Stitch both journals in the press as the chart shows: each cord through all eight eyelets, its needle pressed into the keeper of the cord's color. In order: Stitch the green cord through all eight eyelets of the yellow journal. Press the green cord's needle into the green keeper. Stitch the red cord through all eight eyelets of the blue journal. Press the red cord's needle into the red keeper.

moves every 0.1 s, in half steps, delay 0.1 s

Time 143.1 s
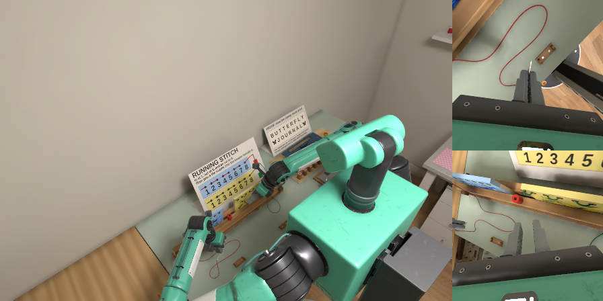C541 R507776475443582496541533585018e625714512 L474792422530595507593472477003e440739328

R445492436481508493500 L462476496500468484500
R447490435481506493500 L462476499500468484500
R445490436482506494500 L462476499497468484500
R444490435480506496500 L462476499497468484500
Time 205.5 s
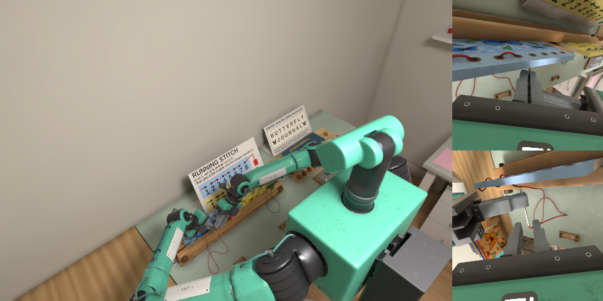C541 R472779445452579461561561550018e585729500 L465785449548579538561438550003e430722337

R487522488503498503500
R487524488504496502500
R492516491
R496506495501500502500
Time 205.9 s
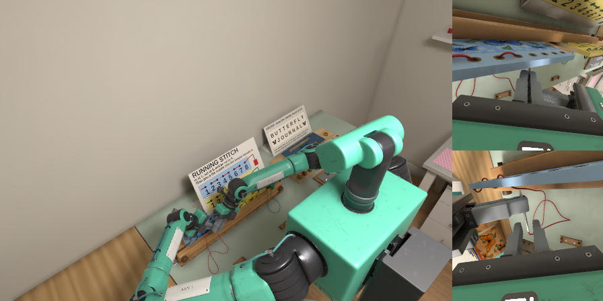C541 R469784443452579462560561552018e582731497 L465785449548579538561438550003e430722337

hold
hold
R504498499500500500482
hold
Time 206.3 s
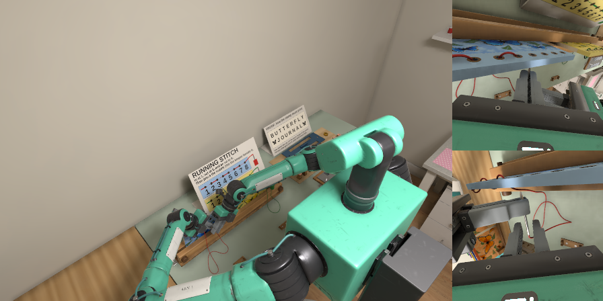C541 R468785442452579462559561553018e581732496 L465785449548579538561438550003e430722337

hold
hold
L503498500500500500515
hold
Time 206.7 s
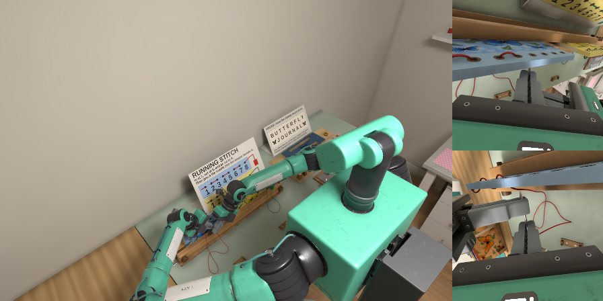C541 R469785442452579462560561552002e581732496 L465785449548579538561438550003e429722337

hold
hold
hold
hold
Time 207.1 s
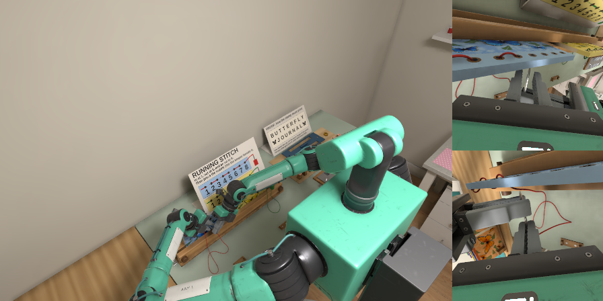C541 R469785442452579462559561553002e581732496 L465785449548579538561438550018e430722337

R501496502 L496486493e496488498
R500496503497502500500 L487470485e491478489
R498496504497504500500 L472452479
R497498505499504498500 L459442483
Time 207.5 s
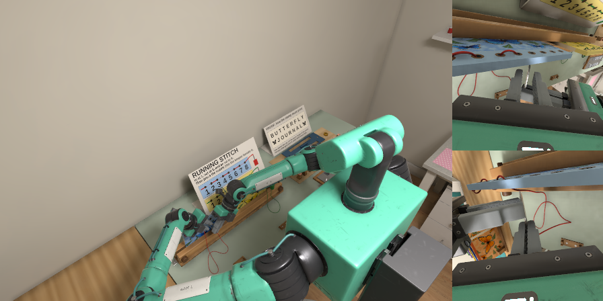C541 R468785442452579462560561552002e581731496 L463782447548579538561438550018e429719336

R489498515499502498500 L451458513498498501500
R481498524 L451486547
R478498532 L477518556500500500500
R478498532 L508538546
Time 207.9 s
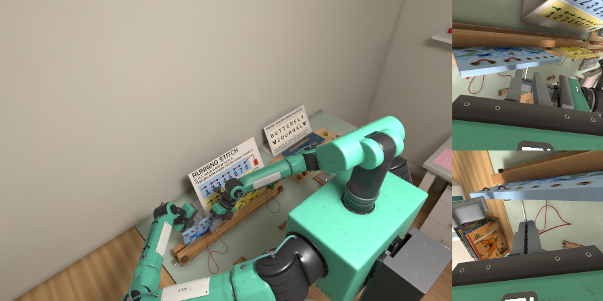C541 R465785445452579462561561550002e580731496 L452775450548579538561439551018e427716337

R483498523 L523544530
R487496516 L526536518
R492496509 L519524510
R497498505 L512512508
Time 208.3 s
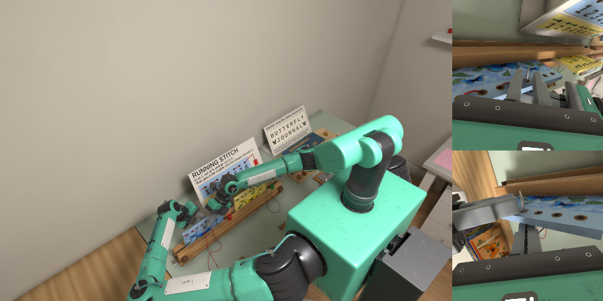C541 R461785451452579461561561550002e577730495 L455784458548579538561439551018e430722345

hold
hold
L502498499500500500482
hold
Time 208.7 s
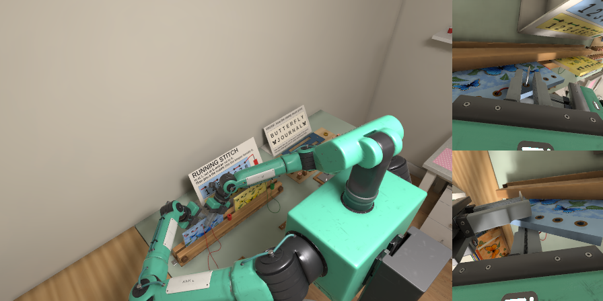C541 R460785452452579461561561550003e576730495 L456785459548579539561439551018e430723346

hold
hold
hold
hold
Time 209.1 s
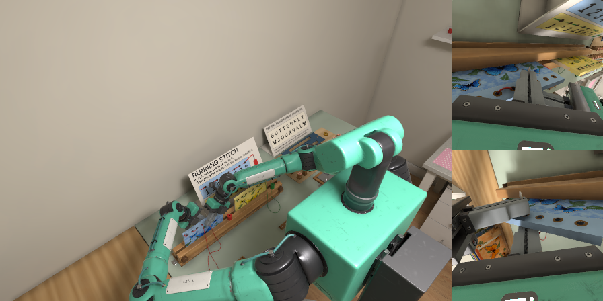C541 R460785452452579461561561550003e576730495 L456785459548579539561438550002e430723346

hold
R503498500500500500515
hold
hold
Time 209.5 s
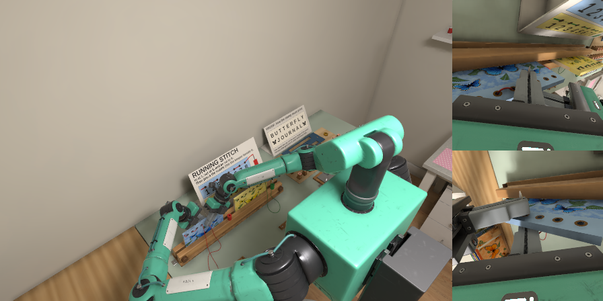C541 R460785452453579461561561550003e576730495 L456785459548579539561438550002e430723346

hold
R507492502 L500496506
R512484508 L489496518e500494524
R519472513 L475496532
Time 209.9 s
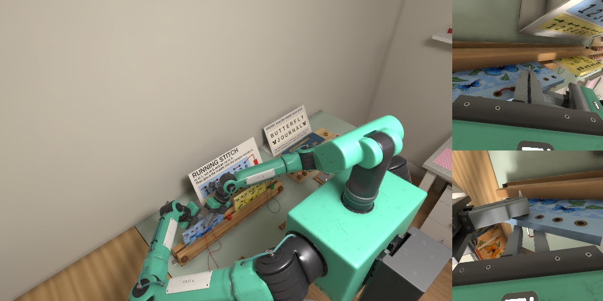C541 R460784452453579461561561550018e577730495 L456785459548579539560438551002e430723347

R525458520 L464492547501500502500
R525456523 L458470549508502506500
R518464521 L460434540519504510500
R510472521 L460408524526504512500
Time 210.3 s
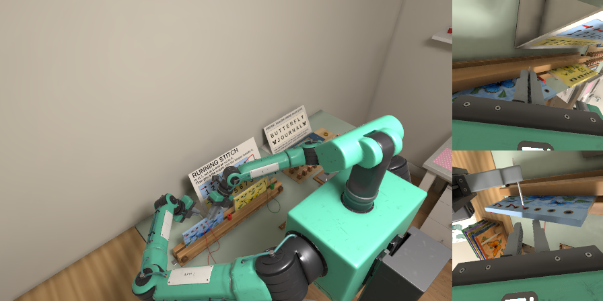C541 R465777456452579461561561550018e581726500 L448783469547579540562438548003e431722355

R504478520 L461400510529504512500
R501486523 L462398499529506512500e484470469
R497494524 L464402486526506512500e484470461
R492498525 L465400478526506512500e488474455
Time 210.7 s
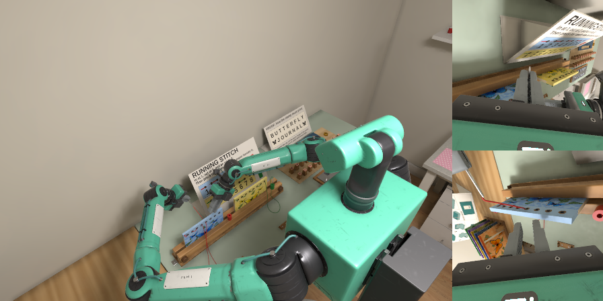C541 R465772461452579461561561550018e583724502 L439762472542573554569436533003e428716350

R490500522 L467402473525506510500e492478457
R490500522 L465402472525506510500e493478458
R491500523 L467402473525506510500e494480463
R491502526 L468402475525504510500e495480467
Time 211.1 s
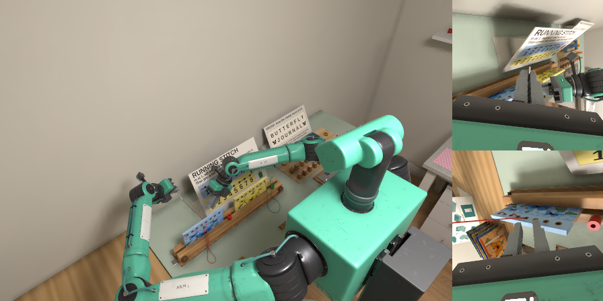C541 R463772467453579461561561550018e582723501 L430741466539565566576437517003e425710338

R491502526 L468400475525504510500e497480469
R490500525 L473398475528506511500e498484473
R490500525 L478394477528506511500e499486477
R490500525 L482394479526506512500e498484483
